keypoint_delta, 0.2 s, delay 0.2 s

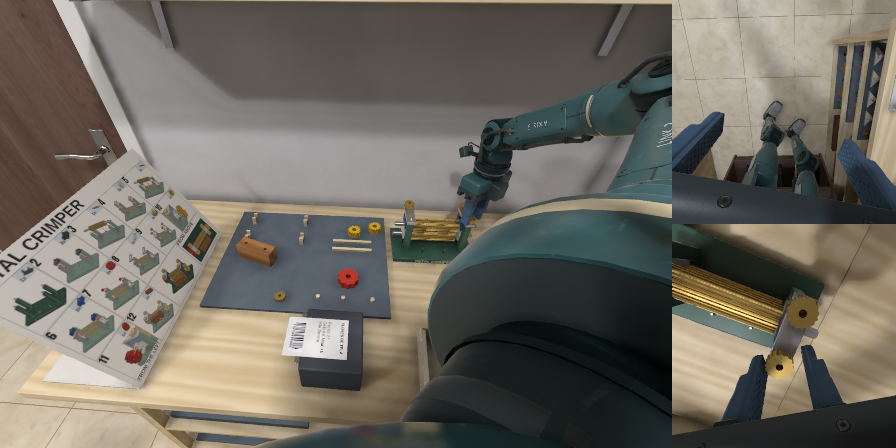R 329 466 564, 0 100 0, 86 0 51, 34. L -466 296 -59, 0 100 0, 32 0 95, 110. Base. Head -42 41. Camera 594, 0 66 75, 100 0 0

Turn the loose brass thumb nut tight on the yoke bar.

R501501499543499508458499493 L500500500 B500500500
